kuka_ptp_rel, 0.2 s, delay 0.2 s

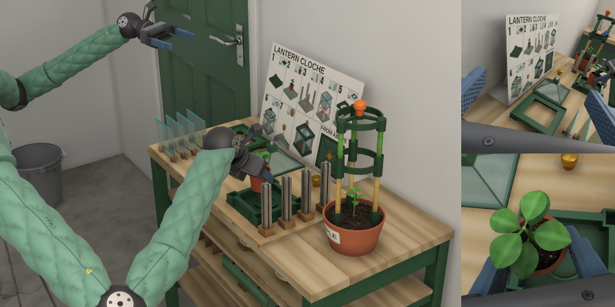R joints 39 50 -42 118 -130 66 21, 785 -216 91, 59 36 -72, 51 -86 0, 57. L joints 15 53 1 118 -78 45 -31, 738 360 289, 62 -78 -12, -78 -63 2, 110. Torso joints 628. Base. Camera 252 -1645 970, 27 84 -47, 95 -32 -4

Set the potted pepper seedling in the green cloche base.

R: PTP_REL {A1 -0.53, A2 -0.04, A3 0.01, A4 -0.32, A5 -0.56, A6 -0.40, A7 0.35}
R: GRIP(54.5)
